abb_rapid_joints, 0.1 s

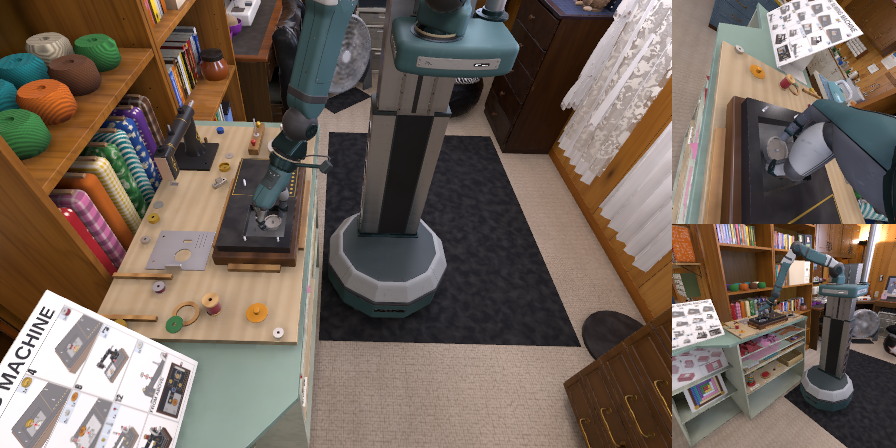R joints 44 58 100 -15 -6, 491 -403 948, -4 -5 -100, 78 -63 0, 23, tips 15 20 124, 15 72 126, 6 45 63. Torso joints 838. Base. Camera 1076 -255 1606, -66 0 -75, -2 100 2
MoveAbsJ [44.1,58.2,99.7,-15.0,-6.5], vmax, fine, tool0;
g_MoveTo 23.3;
Set_thumb [15.3,20.0,124.2];
Set_index [14.7,71.7,125.8];
Set_middle [6.1,44.8,62.8];
Set_torso [837.5];
Set_base [0.0,0.0,0.0];

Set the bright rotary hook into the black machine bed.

MoveAbsJ [44.2,59.0,99.4,-15.5,-6.5], vmax, fine, tool0;
g_MoveTo 7.7;
Set_thumb [15.9,30.0,122.4];
Set_index [15.6,61.1,123.9];
Set_middle [6.1,44.9,62.7];
